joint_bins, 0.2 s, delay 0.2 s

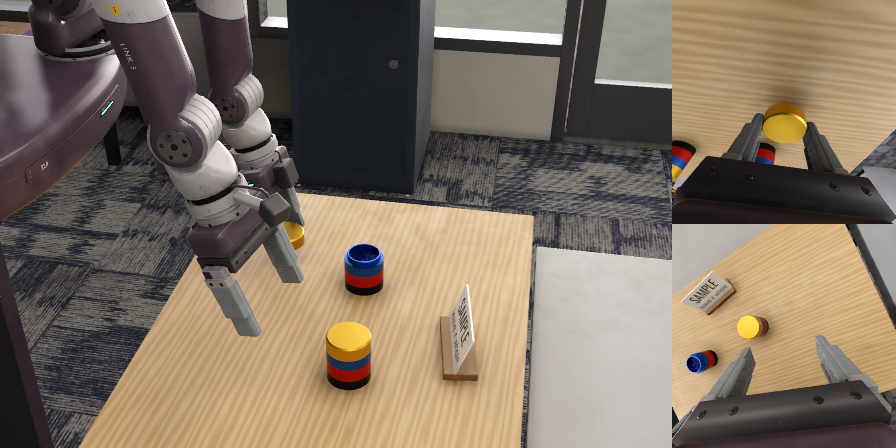R joints -4 19 37 108 1 -4 -161, 450 -162 175, 35 2 -94, -25 -96 -12, 85. L joints -6 12 82 81 -1 -13 0, 370 158 51, 30 -3 -95, 10 99 0, 57. Torso joints 859. Base. Camera 729 -942 807, -21 81 -54, 97 24 -2

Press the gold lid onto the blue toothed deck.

128 128 128 128 128 128 128 231 124 138 104 121 131 150 124 126 128 128 128 128
